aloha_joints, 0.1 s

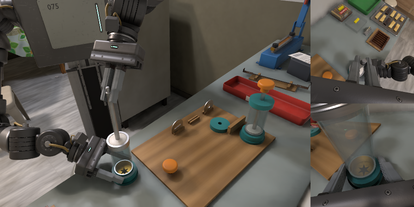R joints 29 19 -41 98 -38 -23 -139, 561 25 28, 46 80 -39, 87 -50 0, 67. L joints 123 21 -113 117 -43 -12 -34, 561 28 275, 51 -43 -74, -65 -76 0, 11. Torso joints 712. Camera 988 -2 544, -78 25 -58, 34 94 -5
[2.149, 0.366, -1.971, 2.035, -0.753, -0.209, -0.589, 0.10, 0.515, 0.329, -0.723, 1.718, -0.661, -0.399, -2.422, 0.61, 0.712]

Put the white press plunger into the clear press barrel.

[2.081, 0.355, -2.014, 2.047, -0.710, -0.296, -0.615, 0.00, 0.516, 0.329, -0.723, 1.717, -0.663, -0.400, -2.419, 0.55, 0.711]
